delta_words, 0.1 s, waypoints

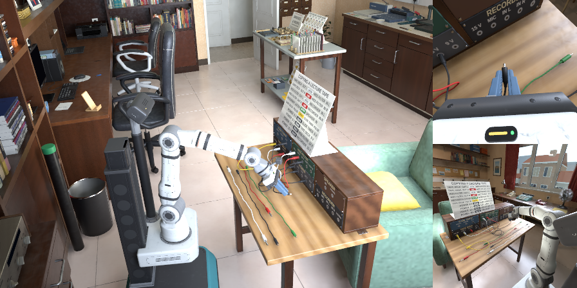R 241 1023 1439, 62 77 -16, -25 0 -97, 10. Camera 1862, -3 47 88, 100 7 0

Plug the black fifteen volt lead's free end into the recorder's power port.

R right 20 down 10 ccw 15 close 10
